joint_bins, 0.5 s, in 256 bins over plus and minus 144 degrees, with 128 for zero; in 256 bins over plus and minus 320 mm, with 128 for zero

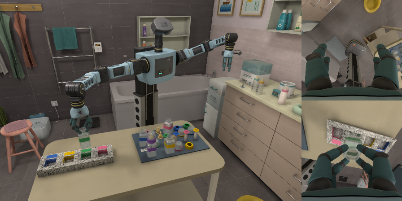R joints 98 94 -90 50 -95 96 -124, 274 -743 216, 0 1 -100, -18 -98 -1, 17, tips 19 -15 130, 19 19 130, -19 17 130, -19 -13 130. L joints 131 70 -108 99 -73 109 -29, 428 363 369, 0 0 -100, 52 -86 0, 112, tips 19 66 131, 19 -66 131, -19 -66 131, -19 66 131. Torso joints 723. Base. Camera 1119 -1019 757, -68 60 -42, 66 75 0

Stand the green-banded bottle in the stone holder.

123 127 123 126 135 121 127 6 128 128 128 128 128 128 128 128 128 128 128 128 128 128 128 128 128 128 128 255 128 128 128 128 128 128 128 128 128 128 128 128 128 128 128 128
